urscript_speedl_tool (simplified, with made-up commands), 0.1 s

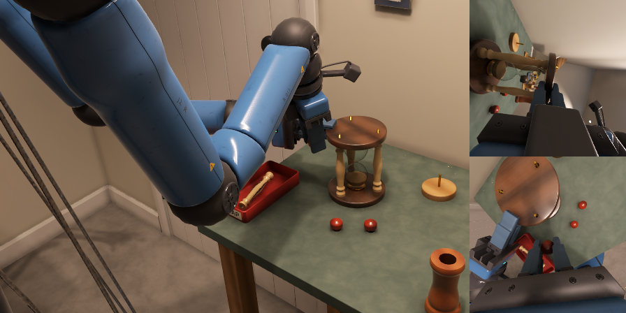R 87 548 923, 12 97 19, 29 14 -95, 23. L 126 571 1000, 90 0 -44, 0 -100 0, 13. Base. Camera 718, -6 52 85, 99 12 0

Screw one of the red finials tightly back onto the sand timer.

right: speedl(in_tool([0.109, -0.066, -0.052, -0.02, -0.13, -0.59]), a=5)
right: rq_move(254)
left: speedl(in_tool([0.000, 0.000, 0.000, 0.00, 0.00, 0.00]), a=5)
left: rq_move(254)
set_base([0.000, 0.000, 0.00])
